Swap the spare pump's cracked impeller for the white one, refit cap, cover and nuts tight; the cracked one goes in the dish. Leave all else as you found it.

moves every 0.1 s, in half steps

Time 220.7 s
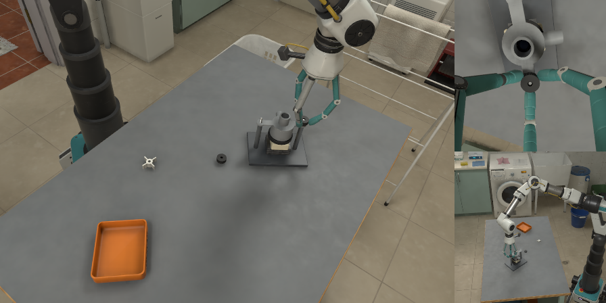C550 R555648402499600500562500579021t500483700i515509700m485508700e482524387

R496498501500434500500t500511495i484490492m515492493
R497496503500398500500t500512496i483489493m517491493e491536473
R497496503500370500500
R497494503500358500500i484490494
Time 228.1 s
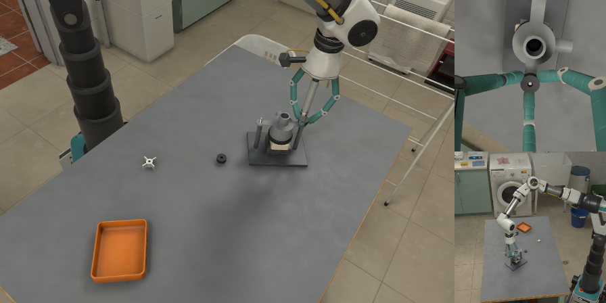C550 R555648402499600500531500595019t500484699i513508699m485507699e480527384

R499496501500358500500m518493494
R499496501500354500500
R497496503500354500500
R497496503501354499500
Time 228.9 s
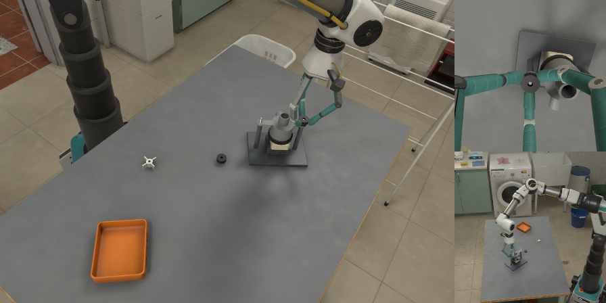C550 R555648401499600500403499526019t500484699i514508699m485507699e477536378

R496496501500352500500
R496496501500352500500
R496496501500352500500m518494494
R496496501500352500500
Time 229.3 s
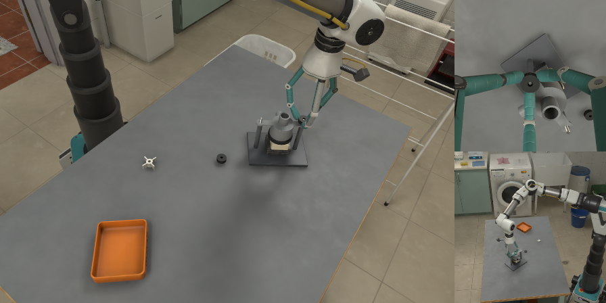C550 R555648402499600500415499447019t500484699i514508699m486507699e477539376

R496496501501352499500
R496496501501354499500
R496496501500352500500e499524493
R496496501500352500500
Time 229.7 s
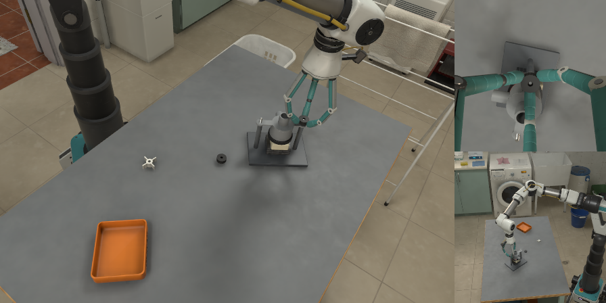C550 R555648402500600500480500402019t500485699i514508699m486508699e476541375

R496496501500352500500
R496496501500352500500
R496496501500352500500
R496496501500352500500
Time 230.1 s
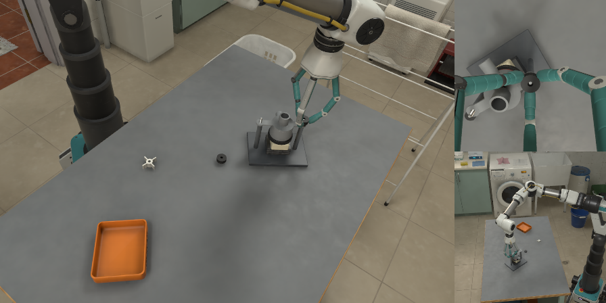C550 R555648402500600499558500419019t500485699i514507699m486508699e475543374

R497496500500360500500
R497496500500398500500
R497496500500442500500
hold
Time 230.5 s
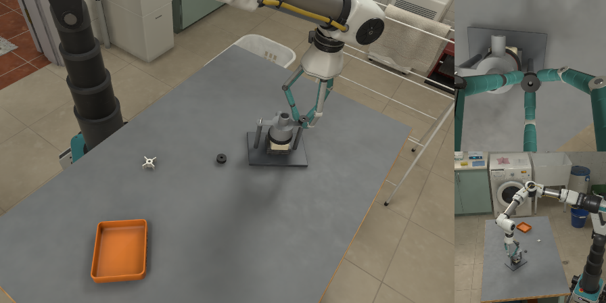C550 R555648402500600500592500460019t500484699i514507699m486508699e475544374

hold
hold
hold
R497496503500502500500t500505498i491496497m509497497
R497494503500506500500t500501500i499500500m500500501
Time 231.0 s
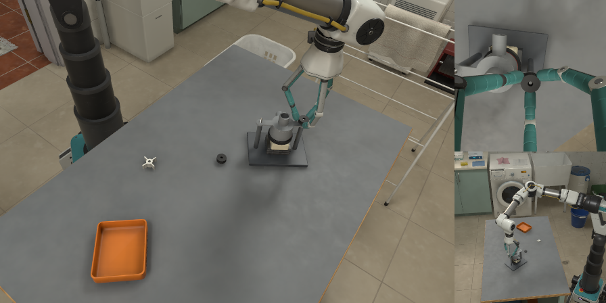C550 R555647402500600500592500461019t500484699i515507699m486508699e475544374

R496488501500518500500t500499500i501500500m499500500
R496480501500534500500t500498500i501501500m499501500e497504497
R496480501500568500500i501501499m499501499e499502499
R497486503500602500500t500498500i502501500m498501500e501500501
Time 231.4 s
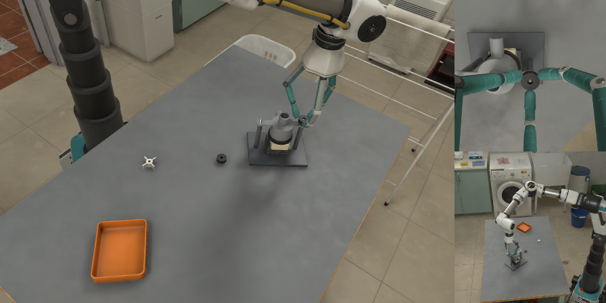C550 R555646402500600500584500446024t500482699i516508700m484509700e475544373

R496494501500628500500i503502500m497502500
R497496503500638500500t500498500i502502500
R496496501500642500500
R496496501499644499500t500498500
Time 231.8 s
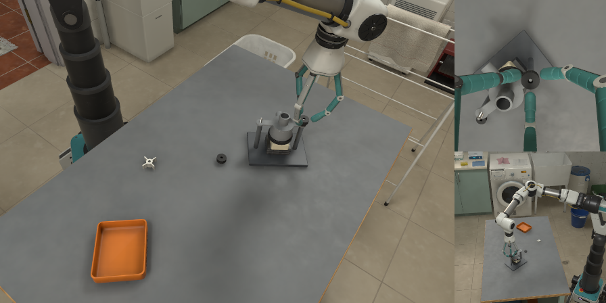C550 R555645402500600500537500407029t500480699i519510699m482511700e475543374

R496496501499644499500e504494504
R497496503499644499500
R497496503500644500500
R496496501500644500500
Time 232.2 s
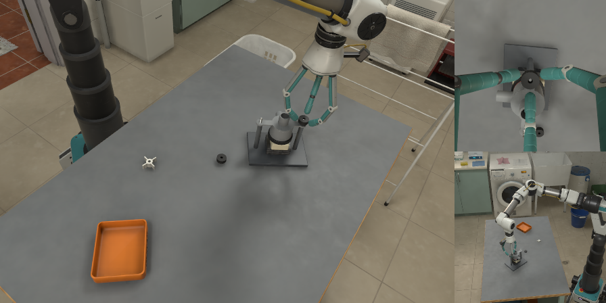C550 R555645402500600500459500409030t500478699i519511699m482511700e475541375

R496498501500644500500
R496496501500644500500e507492507
R499496501499644499500
R497496503500644500500
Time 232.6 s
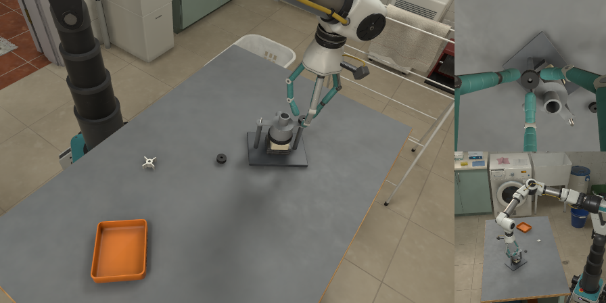C550 R555645402500600500403500475030t500478699i519511699m482511700e476538376

R496498501500644500500
R496496501500644500500e508490509
R496496501500644500500
R496496501500644500500
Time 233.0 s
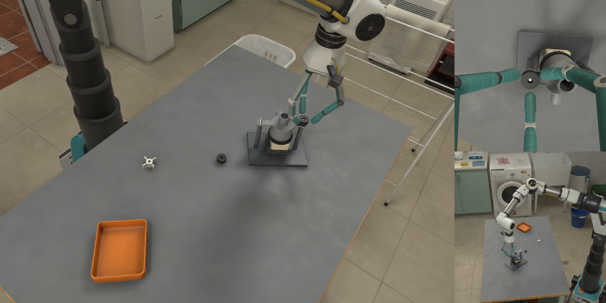C550 R555645402500600500414500552030t500478699i519511699m482511700e477535377

R497498503500644500500
R497496503499644501500
R497496503499644501500e511484517
R499496501499642499500
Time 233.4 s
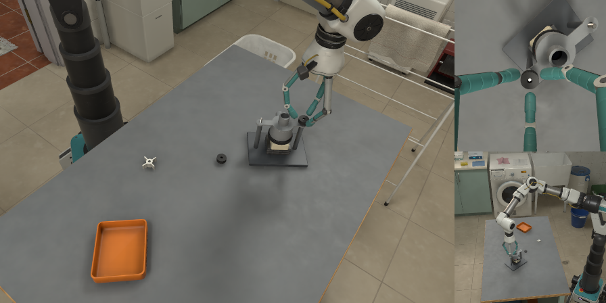C550 R555645402499600500477500597030t500478699i519511699m482511700e478531380

R497496500499642499500
R497498500499638499500
R496504501500614500500
R496512501500582500500
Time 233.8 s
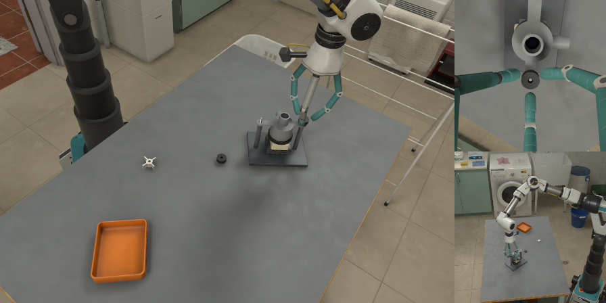C550 R555645402500600500550500587030t500478699i519511699m482511700e479527383

R496512501500546500500
R496508501500522500500
hold
hold
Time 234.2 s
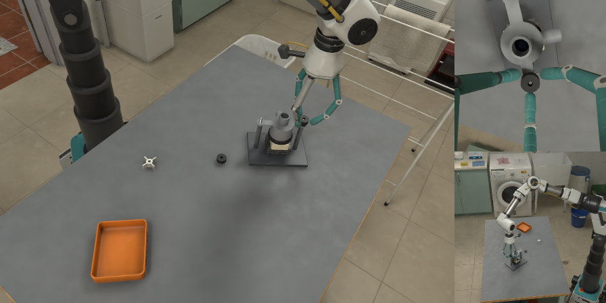C550 R555647402500600500567501574030t500478699i519511699m482511700e480526385

hold
R497496500500498500500t500502500i498499500m503498500
R497496500500496500500t500504500i496498500m505497500
R497496503500494500500
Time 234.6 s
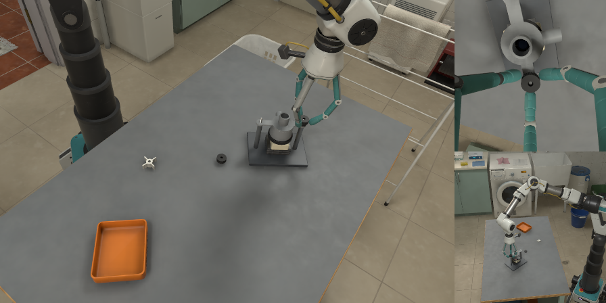C550 R555647401500600500566500575024t500481699i516509699m485509700e480527385

R497496503500492500500t500504501i496498500m505497500
R497496503500484500500t500504501i499500500m501500500
R496496501500468500500t500500501
R496496501500434500500t500504498i494496498m508496497
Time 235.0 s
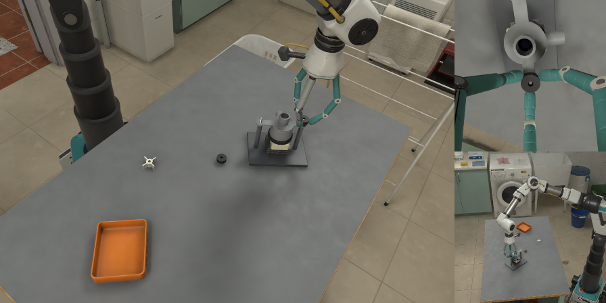C550 R555647401499600500557501582023t500483700i516510700m484508700e480527384

R497496503500398500500t500508496i488492495m515492494
R497498503500370500500t500510496i486492495m517492494e491540473
R497496503501358499500
R496496501501354499500t500507498i490495497m514496496
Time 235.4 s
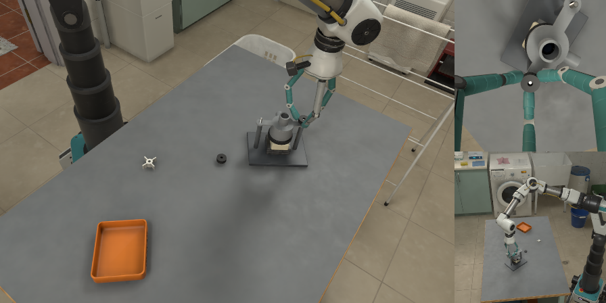C550 R555647402500600500492500600019t500484699i514508699m485506699e479531381

R496496501500352500500
R496496501500352500500
R496496501500352500500
R496496501500352500500
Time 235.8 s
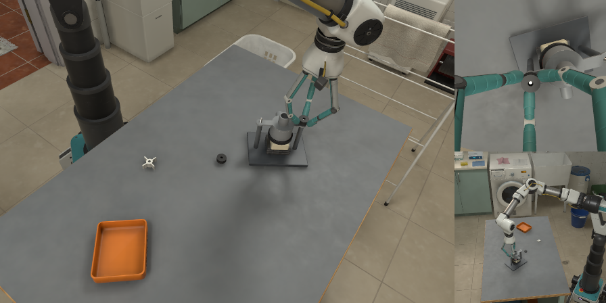C550 R555647402500600500428500570020t500484699i514508699m486507700e478535378

R496496501500352500500
R496496501500352500500
R496496501500354500500e495526488
R496496501500354500500
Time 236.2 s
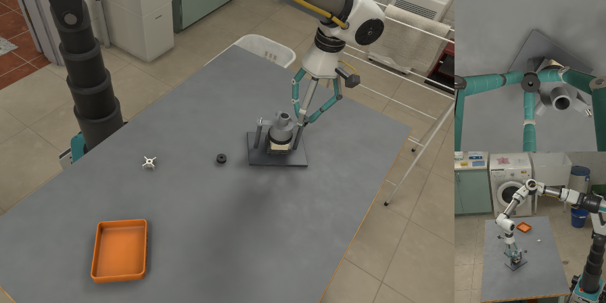C550 R555647402500600500401500486020t500484699i514508699m485507700e477538376

R496496501500352500500
R496496501500352500500t500508497i489495496m515496495
R496496501501352499500t500507498
R496496501501352499500
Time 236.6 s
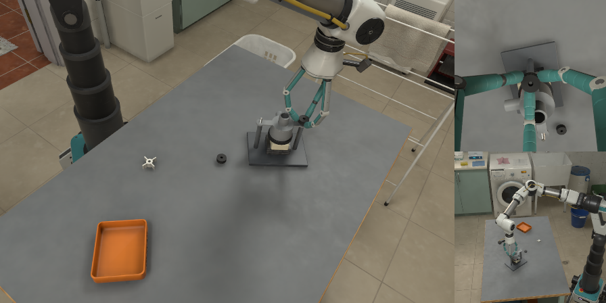C550 R555647402500600500443500418020t500484699i514508699m486507700e476541375

R496496501500352500500e499524493
R497496500500352500500
R497496500500352500500
R497496500500352500500
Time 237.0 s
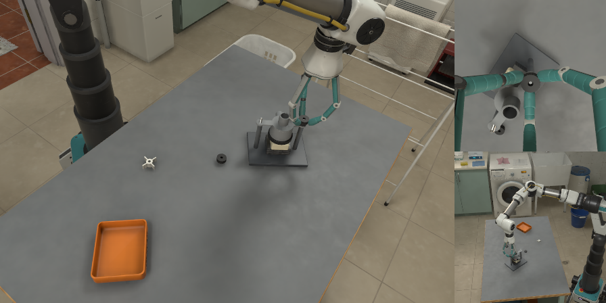C550 R555647402500600500521500402020t500484699i514508699m486507700e475543374

R497496500500352500500
R496496501500352500500t500509497i487495496m516495495
R499496501500360500500t500510497i486494495m517495494
R499496501500398500500t500507498i489496497m514496496
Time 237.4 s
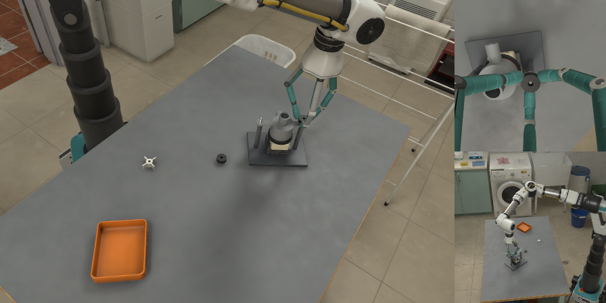C550 R555647402500600500585500447019t500484699i514508699m486507700e475544373

R499496501500442500500
Rt500508498i487495496m516495495
Rt500510497i486494495m518495494
Rt500511496i484493494m519494493
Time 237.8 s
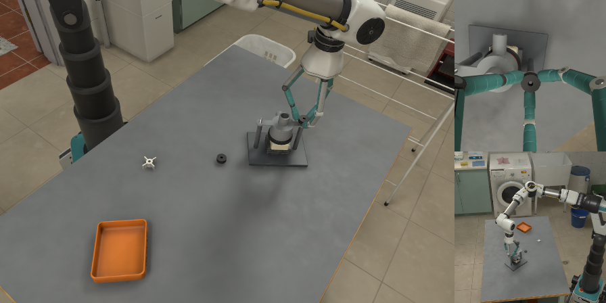C550 R555647401500600500592500462019t500484699i514508699m486507700e475545373

hold
R497496503500502500500t500505498i492497497m510497497
R497496503500504500500t500500501i500500501m500500501
R497492503500512500500t500499500i501501500m499500500
R496484501500524500500t500498500i502501500m499501500
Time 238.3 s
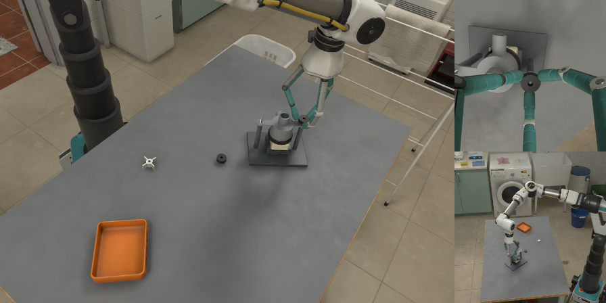C550 R555647402500600500592500460022t500483699i515509700m484508700e475544374

R496482501500552500500t500498499m499501499e497504497
R496484501500586500500t500497500i502501500m498502500
R496490501500616500500t500498500m498501500
R499496501500634500500m498502500
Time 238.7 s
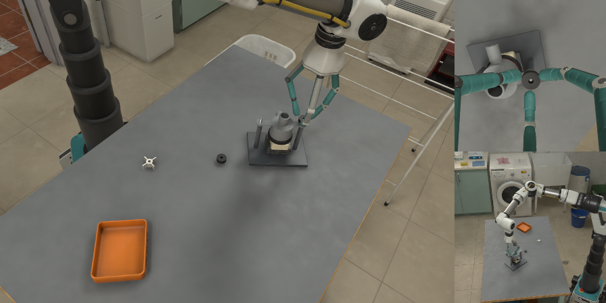C550 R555645402499600500569500428027t500480699i517510699m482509700e475544373

R499496501499642499500t500499501i501501500
R496498501499644499500e503496503
R496496501499644499500
R496496501500644500500
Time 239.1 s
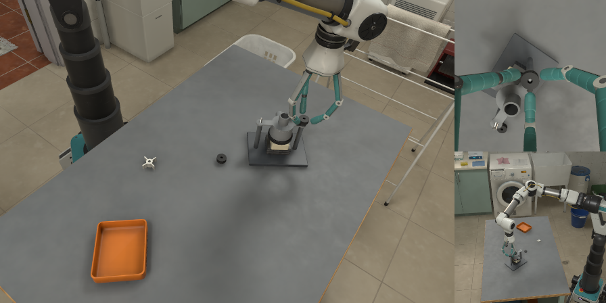C550 R555645402500600500508500400030t500479700i518511699m481511700e475542374

R497496503500644500500
R497496503500644500500
R497496503499644499500e505494506
R496496501499644499500
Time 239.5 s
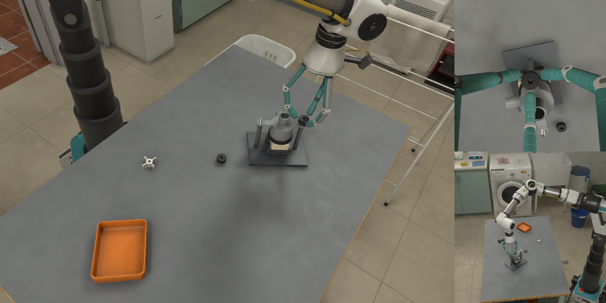C550 R555645402500600500427500432030t500479700i518511699m481511700e476540375

R496496501500644500500
R496498501500644500500
R497496503500644500500
R496496501500644500500e507492507
